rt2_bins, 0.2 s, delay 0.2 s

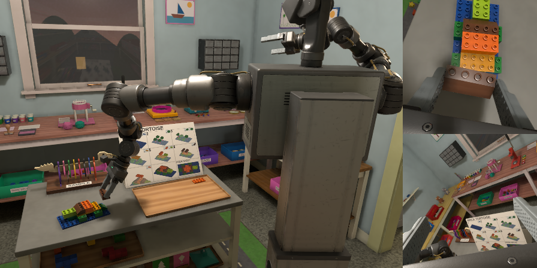R 487 33 696, 55 82 -16, 71 -56 -43, 110. L 261 722 99, -26 48 -84, 88 48 0, 62. Base. Camera -878 341 738, 95 -2 -31, -1 -100 2

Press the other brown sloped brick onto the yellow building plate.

0 128 128 128 128 128 128 0 127 132 122 127 129 130 133 128 128 128
